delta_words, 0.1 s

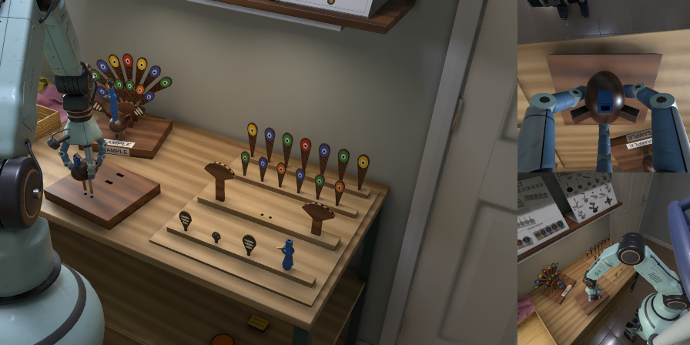R -419 804 1199, -1 100 0, -46 0 89, 53, tips 0 -33 146, 31 18 146, -29 18 145. Base. Camera 919, 2 56 83, 100 -3 0

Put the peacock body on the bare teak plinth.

R left 1 down 5 near 1 tipaway 0 close 15t500527489i466479482m531482484
